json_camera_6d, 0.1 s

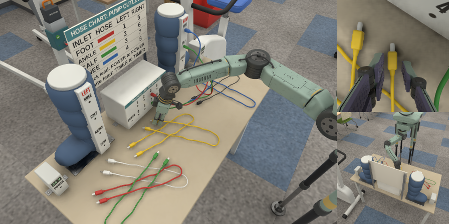R -50 34 1146, -24 62 75, 9 -75 65, 27. Base. Camera 913, 2 -65 -76
{"arm": {"position": [-0.050, 0.034, 1.146], "rotation": [-0.966, -0.223, -0.127, 0.089, -0.755, 0.650], "gripper": 0.027}, "base": [0.000, 0.000, 0.000]}

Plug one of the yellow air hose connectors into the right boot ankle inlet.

{"arm": {"position": [-0.050, 0.034, 1.146], "rotation": [-0.966, -0.223, -0.127, 0.089, -0.755, 0.650], "gripper": 0.006}, "base": [0.000, 0.000, 0.000]}
